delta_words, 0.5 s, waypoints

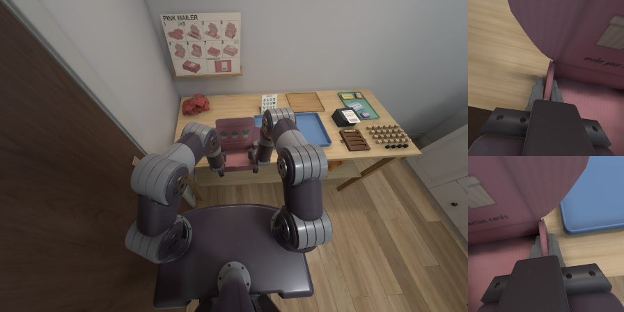R 117 791 526, -7 72 70, 100 0 9, 13. L -104 789 501, -12 71 70, 99 3 13, 16. Base. Camera 1622, 0 85 52, 100 0 0

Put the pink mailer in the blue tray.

R right 1 down 5 tipaway 1 close 9 L right 3 up 8 cw 2 tipright 2 close 6 B500500500
